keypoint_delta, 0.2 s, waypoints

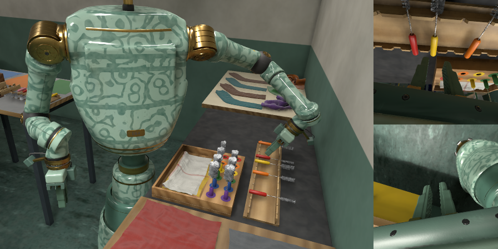R -352 600 671, 2 99 -13, -18 13 97, 15. L 358 560 960, -50 85 13, -42 -10 -90, 26. Base. Camera 646, 2 43 90, 100 -5 0

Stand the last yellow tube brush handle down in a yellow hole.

R500500500 L505511498496498505491493507 B500500500
